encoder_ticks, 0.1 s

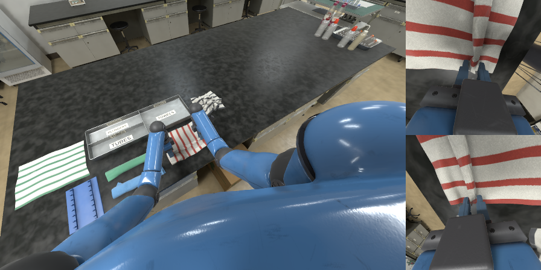R joints -5 24 73 -1 -110 -95, 525 -180 808, -24 -4 -97, 96 16 -24, 18. L joints -20 20 78 7 -110 -59, 478 41 808, -23 -4 -97, -96 -15 24, 24. Torso joints 680. Base. Head -21 59. Camera 94 -25 1590, 48 -19 -86, -36 -93 0
1991,2318,2874,2037,793,971,18,1816,2278,2935,2128,796,1378,24,680,0,0,2048,1806,2719

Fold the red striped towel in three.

1991,2310,2889,2037,811,971,39,1814,2270,2953,2117,809,1377,31,680,0,0,2048,1806,2719
